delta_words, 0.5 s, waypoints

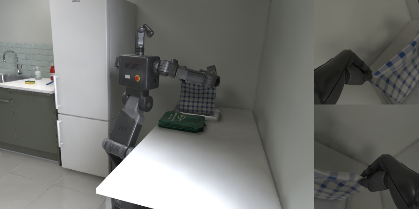R 528 359 2045, 15 96 24, 48 -28 83, 0, tips 17 35 126, 23 50 126, 3 50 127, -13 47 121, -28 49 110. L 264 337 2132, 17 96 22, -60 28 -75, 0, tips 16 -39 126, 20 -51 126, 4 -47 126, -13 -47 122, -28 -49 110. Base. Camera 1450, 1 26 96, 100 -4 0

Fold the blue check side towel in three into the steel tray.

R left 14 down 42 near 44 tipnear 2 ccw 1 tipleft 2 close 1t500523492i497489495m502492496r500500500l500500500 L left 15 down 41 near 45 tipnear 2 tipleft 2t501478492i500512496m501506497r500499499l500500500 B500500500
